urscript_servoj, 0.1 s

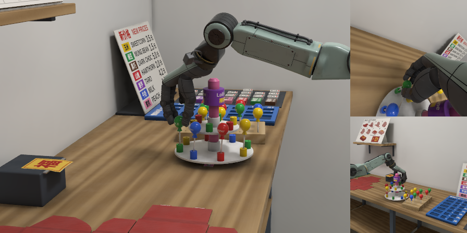R joints 2 23 83 -17 -73 29, 732 -60 962, 1 1 -100, 87 -50 1, 21, tips 19 35 149, 31 75 150, 7 76 150, -13 51 70. Torso joints 777. Base. Camera 317 1330 1324, 28 -93 -24, -96 -29 -2
servoj([0.0318, 0.4034, 1.4488, -0.2982, -1.2683, 0.5005])
rq_move(209)
set_thumb([0.019, 0.035, 0.149])
set_index([0.031, 0.075, 0.150])
set_middle([0.007, 0.076, 0.150])
set_ring([-0.013, 0.051, 0.070])
set_torso([0.777])
set_base([0.000, 0.000, 0.0000])

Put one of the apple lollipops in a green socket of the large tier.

servoj([0.0282, 0.4001, 1.4478, -0.3009, -1.2642, 0.5055])
rq_move(243)
set_thumb([0.019, 0.039, 0.148])
set_index([0.030, 0.072, 0.149])
set_middle([0.008, 0.074, 0.149])
set_ring([-0.013, 0.050, 0.071])
